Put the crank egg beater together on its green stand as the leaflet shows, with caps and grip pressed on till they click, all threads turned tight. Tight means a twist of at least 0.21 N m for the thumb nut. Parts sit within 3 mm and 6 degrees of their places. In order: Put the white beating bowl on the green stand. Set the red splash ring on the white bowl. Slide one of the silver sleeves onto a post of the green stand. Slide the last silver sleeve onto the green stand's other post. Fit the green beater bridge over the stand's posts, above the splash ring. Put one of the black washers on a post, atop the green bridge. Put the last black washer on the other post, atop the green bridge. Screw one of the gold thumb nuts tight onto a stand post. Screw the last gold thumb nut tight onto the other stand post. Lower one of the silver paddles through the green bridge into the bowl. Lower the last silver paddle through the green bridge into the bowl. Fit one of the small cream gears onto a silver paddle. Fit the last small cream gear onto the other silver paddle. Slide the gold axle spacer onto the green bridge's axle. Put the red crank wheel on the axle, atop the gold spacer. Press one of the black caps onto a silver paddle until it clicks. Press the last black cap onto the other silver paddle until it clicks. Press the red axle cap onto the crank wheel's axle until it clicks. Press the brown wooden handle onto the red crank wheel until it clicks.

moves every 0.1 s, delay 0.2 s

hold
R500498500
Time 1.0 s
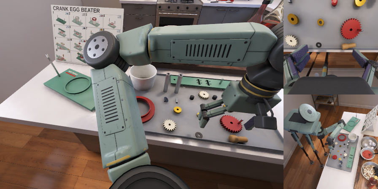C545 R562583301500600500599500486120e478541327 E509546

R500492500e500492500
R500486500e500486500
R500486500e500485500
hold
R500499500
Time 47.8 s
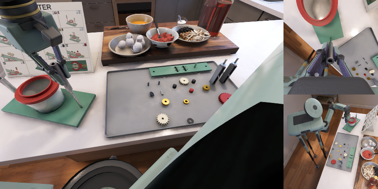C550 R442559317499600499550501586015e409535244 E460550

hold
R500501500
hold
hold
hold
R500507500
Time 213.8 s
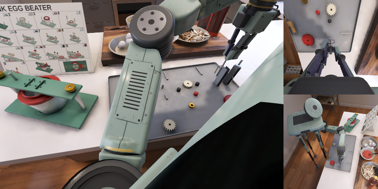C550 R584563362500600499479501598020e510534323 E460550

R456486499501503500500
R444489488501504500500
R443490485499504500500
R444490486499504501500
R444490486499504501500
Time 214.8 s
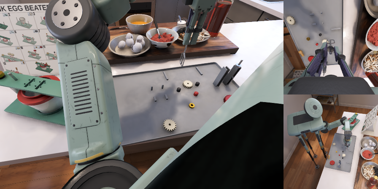C550 R535550358501600501491499600020e461527316 E460550

R442490485499504501500e457501476
R443490485499504501500e460497471
R445490485500504500500e461494465
R444490484501504500500e462493460
R443491482502504501500e464495457
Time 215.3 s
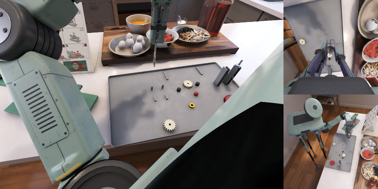C550 R506545350500600501497499600020e439527302 E460550

R445491482503504501500e469496457
R446490482503504502500e473496456
R446490482502503502500e477496455
R445490482502503502500e481495454
R445491483502504503500e485496454
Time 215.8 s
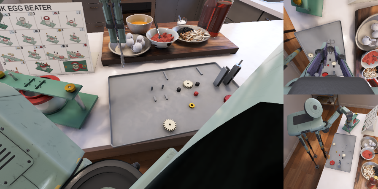C550 R477540341499600506505494600020e423525278 E460550

R447492484502504504500e488496456
R446494484501504504500e491497458
R447495485501503503500e494498463
R445497486500503503500e496499466
R446498487499504502500e498498470
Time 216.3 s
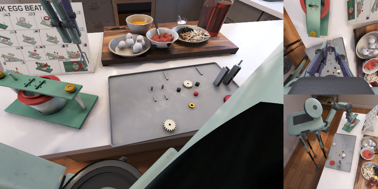C550 R449536332495599510512491599020e417524256 E460550

R446499487499504502500e499498474
R446499487499503503500e500500478
R447502488498503502500e500501483
R450506490497503500500e499501489
R463513496496502498500e498503497
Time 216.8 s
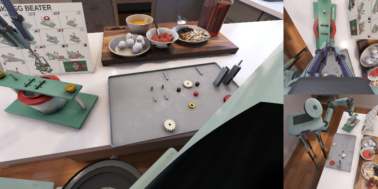C550 R420535324493599509518492598020e416523243 E460550

R479518501496501497500e497504504
R493513504497501498500
R499504502
R501500500
hold
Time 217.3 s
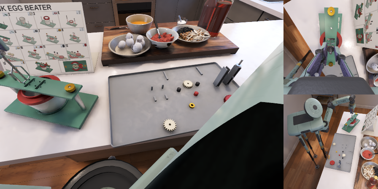C550 R407541323497600503521498598020e415525243 E460550

R500501501
R499504502499500499500
R499508503498500498500
R499510503498500498500
R499509503498500499500
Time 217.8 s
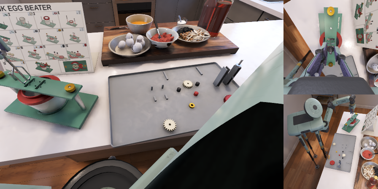C550 R407542323498600502521498598020e415526244 E460550

R499505501
hold
hold
hold
R500508500
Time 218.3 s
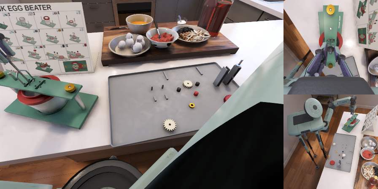C550 R406545324499600500521500598020e414527245 E460550

R500519500
R500531500
R500538500500500499500
R500537500
R499532500e493513492
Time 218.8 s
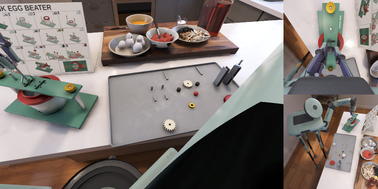C550 R407555324499600500521500598020e411532242 E460550

R500523500
R500514500
R500507500
R500503500
R500502500
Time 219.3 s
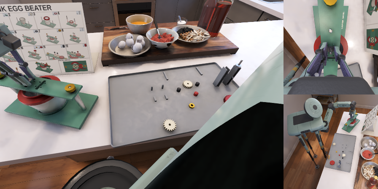C550 R406568324500600500521500598020e409537239 E460550

hold
hold
R500502500500500500512
hold
hold
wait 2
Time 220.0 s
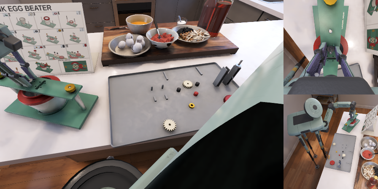C550 R406569324500600500521500598032e408537239 E460550

hold
R500494500
R500484500
R507475501
R520471503500499500500
R535477506500498500504
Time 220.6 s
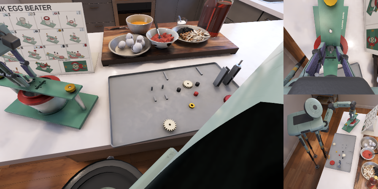C550 R406564324500600500521500598032e410535240 E460550

R548489508500497500500
R555499508500496500500e510484508
R558502508500496500500e506491515
R558502509500496500500e502499522
R558502509500496499500e499504529
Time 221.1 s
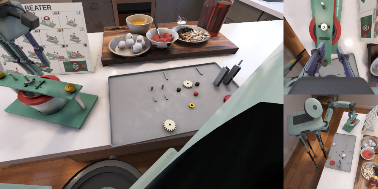C550 R428557328499600500516500599036e414527246 E460550

R558502509500496499500e502502532
R557502509500497499500e504502535
R558502509500497499500e507500537
R558502509500496499500e510501540
R559502509500496499500e513501544
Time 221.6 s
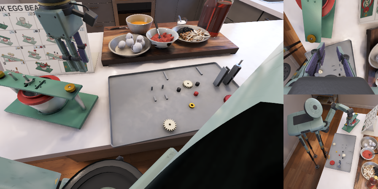C550 R459558333499600500510500600036e416527263 E460550

R558502509500497499500e516505548
R557502509500497499500e520501544
R557502509501496499500e525502545
R558501509501496499500e529499543
R557502509500497499500e533503544
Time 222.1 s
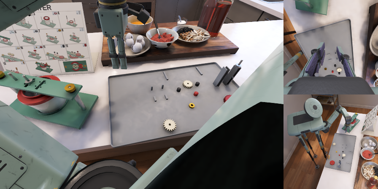C550 R489559338499600500503500600036e426528286 E460550

R556502509500497500500e536501540
R556502509500496500500e539505541
R559502509501496499500e543502536
R558503509501496499500e545505533
R557502509501497499500e548506531
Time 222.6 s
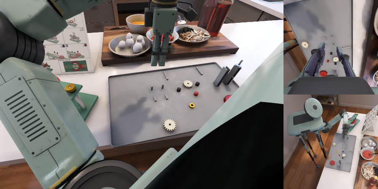C550 R519560343499600499496501600036e446529308 E460550

R558501510501497499500e550502525
R558502510501496499500e552497518
R557502509501496499500
R558502509500496499500
R558502510501497499500
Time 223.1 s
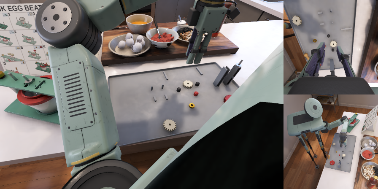C550 R549561348499600500489500599036e472529320 E460550

R557502510501497500500
R557502510501496500500
R554502510501496499500
R551502509501497499500
R542502508501498499500
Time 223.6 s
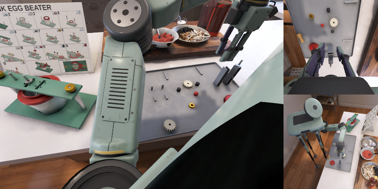C550 R580561353499600499483501598036e504530322 E460550

R535501507501498499500
R524501506
hold
R501500502
hold
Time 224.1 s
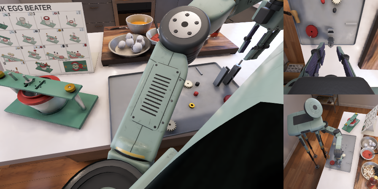C550 R598562356500600499479501598036e524533317 E460550

hold
hold
R499506500
R499513500
R500519500
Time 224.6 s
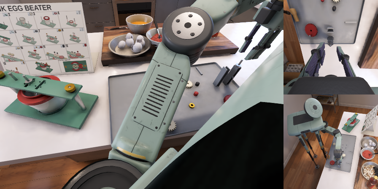C550 R598562356500600500479500598036e523533318 E460550

R500521500
R500519500
R499515500
R500509500
R500504500
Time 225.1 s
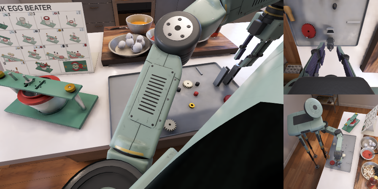C550 R598572356500600500479500598036e519537322 E460550

R500501500
R500501500500500500464
hold
R500500500
hold
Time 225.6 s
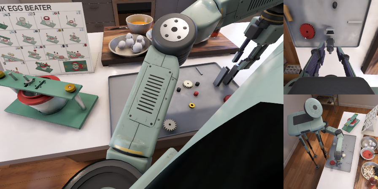C550 R598574356500600500479500598034e518537322 E460550

hold
hold
hold
hold
hold
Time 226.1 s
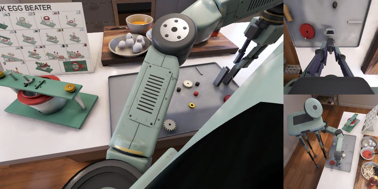C550 R598574356500600500479500598020e518537322 E460550

hold
R500490498
R501480494
R504475481
R507477468
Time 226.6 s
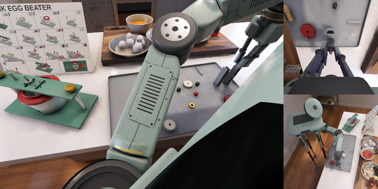C550 R598570355500600500479500598020e519536321 E460550

R508478461
R506475463
R494463477
R479452492500501500500e492483491
R459456500501502498500e470487503
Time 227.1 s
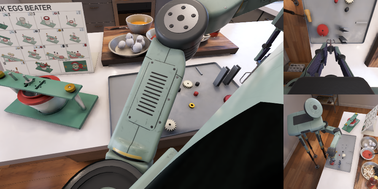C550 R600556339500600501479499598020e519528316 E460550

R445471501502504498500e447493511
R434483503502504498500e434496513
R433491503501504499500e435500509
R434495502501504500500
R434496502501504501500
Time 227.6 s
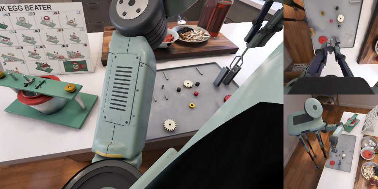C550 R572541338504600504485496599020e493524319 E460550

R434496502501504501500e441501493
R434495503501505501500e441500486
R433495502502505501500e442499480
R434495502502504502500e445498475
R434495502502504502500e448497471
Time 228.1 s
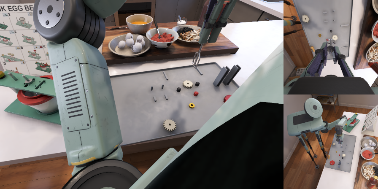C550 R538538339505600508493492599020e461524313 E460550

R435495501502504502500e451498467
R434496498502504503500e454498462
R434496495501504503500e457497457
R435495490501504503500e460497452
R436495487502504503500e464497449
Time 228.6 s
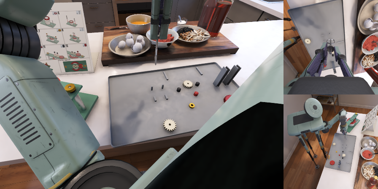C550 R504536338502599512501488599020e436523295 E460550

R438495485502505504500e470497448
R438495485501504504500e475497447
R438495485500504505500e480497446
R439495486500504505500e486497448
R440495486500504505500e491497451
